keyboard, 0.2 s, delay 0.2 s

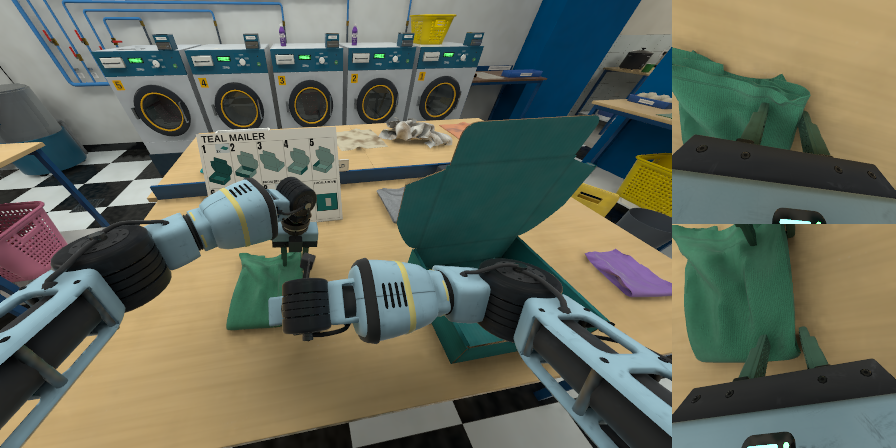R -92 490 251, -23 88 42, 96 15 22, 41. L -115 495 396, -13 99 -8, 98 14 15, 42. Base. Head 0 42. Camera 512, 0 67 74, 100 0 0

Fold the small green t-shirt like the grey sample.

R> a2 r1 s1 j1 x11 L> a2 j1 x11
